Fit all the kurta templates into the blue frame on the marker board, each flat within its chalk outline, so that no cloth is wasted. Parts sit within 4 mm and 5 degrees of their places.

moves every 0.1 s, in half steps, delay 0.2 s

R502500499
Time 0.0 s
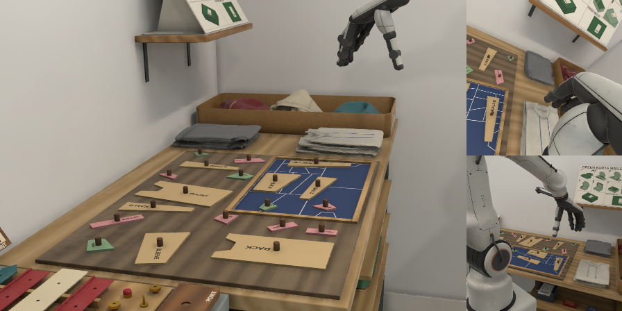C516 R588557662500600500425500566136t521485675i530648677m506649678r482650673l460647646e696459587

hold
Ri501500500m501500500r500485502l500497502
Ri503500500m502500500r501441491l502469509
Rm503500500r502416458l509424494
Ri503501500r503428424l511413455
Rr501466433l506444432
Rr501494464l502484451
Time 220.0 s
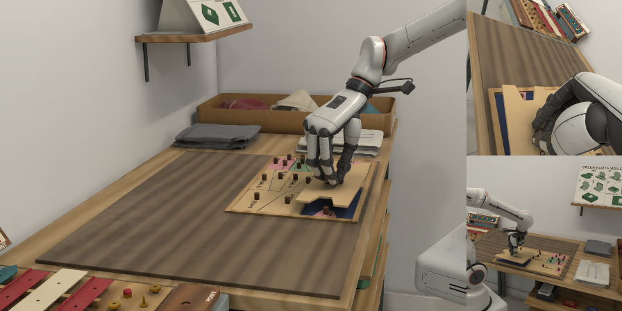C516 R555611587500600500412500452001t522554677i534577678m509577678r485558586l469557578e653506545

R500504500500494500500
R501510502500486500500
R501518502500486500500
R501522502
R502522501498498501500
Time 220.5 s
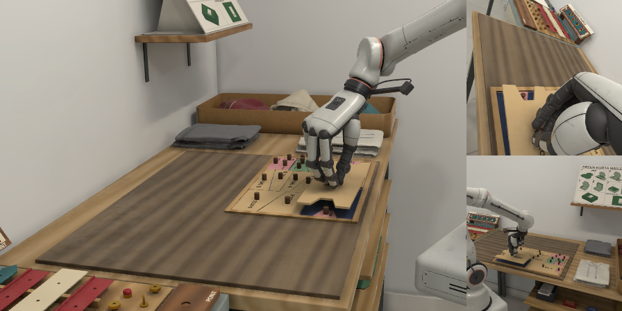C516 R555612587500600500415500448001t522554677i534577678m509577678r486558586l469557578e651506547

R502518499
R502514499
R502510499
R501506502
R501504502
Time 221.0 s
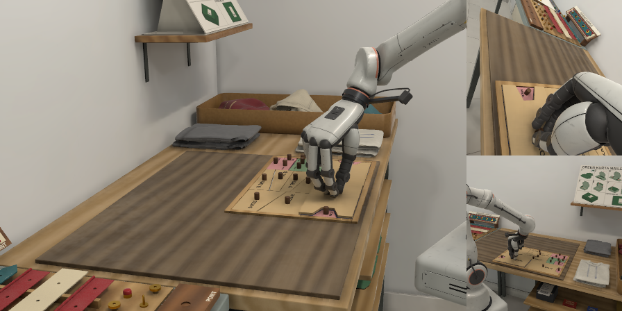C516 R555617587500600499417500445001t522554677i534577678m509577678r486558586l469557578e648505550

hold
R502500499
R502500499
hold
Rt499505498i500499500m500498499
hold
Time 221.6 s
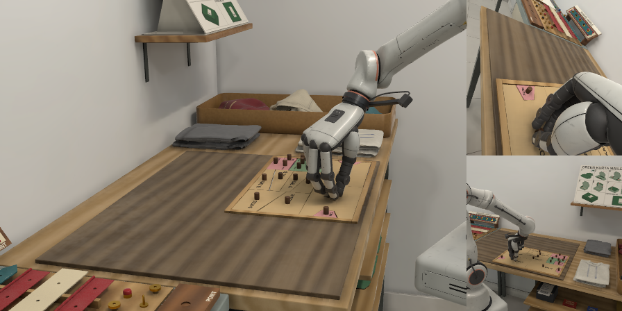C516 R555619588500600499417500445001t522555677i534577678m509577678r486558586l469557578e647505550

hold
R500502500
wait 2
Rt499503499
Rt500501500i500499500m500499500
Rt500499500i500501500m500501500
Rt500499500
Rt500498500i500503500m500502500
Rt500498500i500503500m500503500
Rt500496500i500506500m500506500
Rt500492500i500508500m500509500r500500503l500500502
Rt500491500m500507500r500498504l501498504
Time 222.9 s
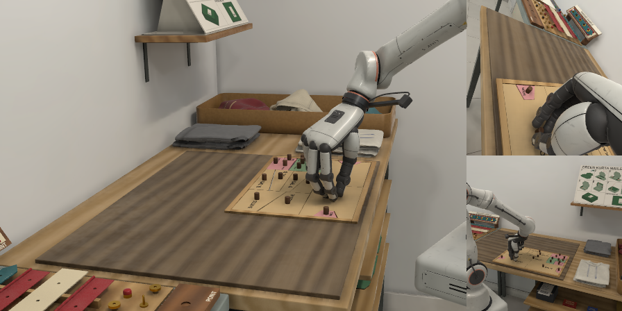C516 R555619588500600499417500445006t522552676i534580678m509580678r485558586l469557578e647505550

Rt500491500r500499506l501498504
Rt500497500i499501500r500500503l501499504
Rt500501500r500500503
R500496500r500500502l500500502
R500490500r500500502
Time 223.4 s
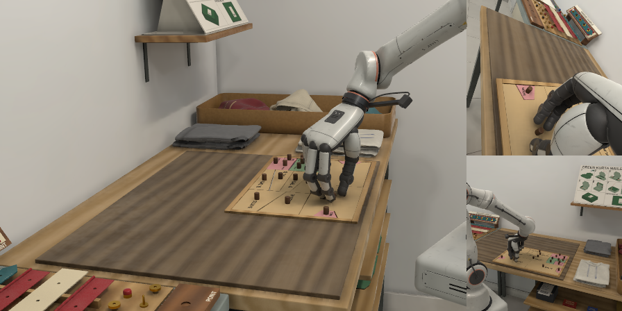C516 R555619588500600499417500445024t521542676i534587678m509588678r486557592l470555583e647505550

R501482502t500502500
R502454501
R502422499
R502400499
R500398500
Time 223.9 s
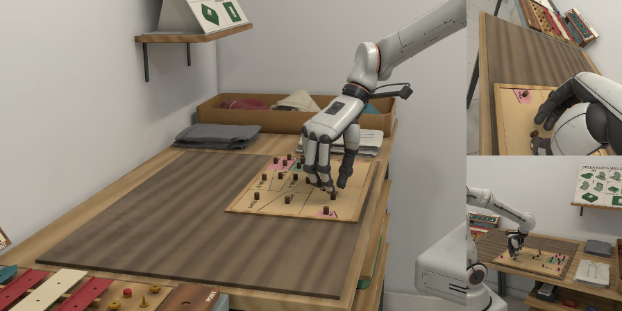C516 R555612588500600500417500445021t522546676i533587678m509588678r486557594l469555585e649506549

R501418502
R500450500
R500478500
hold
R501500502500500500500
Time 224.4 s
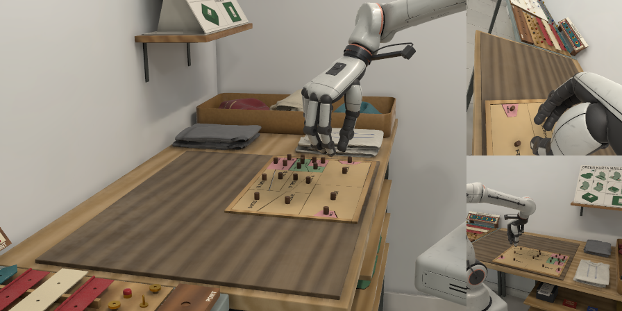C516 R555592587500600500417500445020t522546676i533587678m509588678r486557594l469555585e655507543

hold
hold
hold
hold
hold
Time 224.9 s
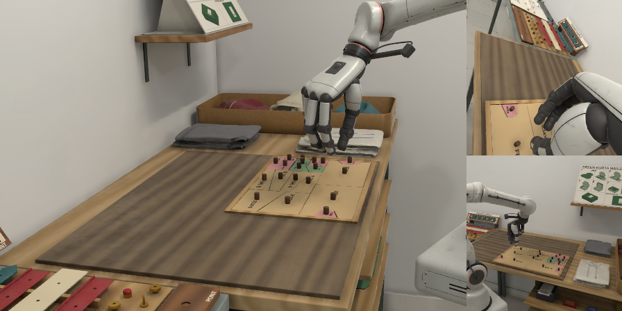C516 R554592588500600500417500445020t522546676i533587678m509588678r486557594l469555585e655507543

hold
hold
hold
hold
hold
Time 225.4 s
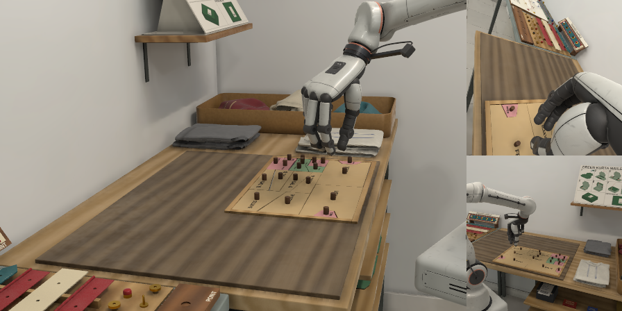C516 R554592588500600500417500445020t522546676i533587678m509588678r486557594l469555585e655507543

done
